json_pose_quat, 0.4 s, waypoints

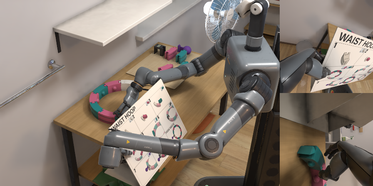R 628 -76 66, 68 -1 -74, 4 100 1, 50, tips 17 13 124, 27 80 125, 6 80 125, -16 80 121. L 581 301 148, -67 -55 -50, -74 44 51, 0, tips 17 -39 124, 24 -52 125, 6 -53 124, -13 -54 121. Camera 510 1409 1205, 1 -82 -57, -100 0 -2
{"right": {"position": [0.628, -0.076, 0.066], "rotation": [0.364, 0.019, 0.931, 0.000], "gripper": 0.050, "thumb": [0.017, 0.013, 0.124], "index": [0.027, 0.080, 0.125], "middle": [0.006, 0.080, 0.125], "ring": [-0.016, 0.080, 0.121]}, "left": {"position": [0.581, 0.301, 0.148], "rotation": [0.500, 0.530, -0.685, 0.015], "gripper": 0.000, "thumb": [0.017, -0.039, 0.124], "index": [0.024, -0.052, 0.125], "middle": [0.006, -0.053, 0.124], "ring": [-0.013, -0.054, 0.121]}}

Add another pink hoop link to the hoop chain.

{"right": {"position": [0.608, -0.107, 0.106], "rotation": [0.309, 0.096, 0.946, -0.028], "gripper": 0.051, "middle": [0.006, 0.081, 0.125]}, "left": {"thumb": [0.024, -0.070, 0.109], "index": [0.022, -0.030, 0.115], "middle": [0.006, -0.045, 0.120], "ring": [-0.013, -0.051, 0.120]}}
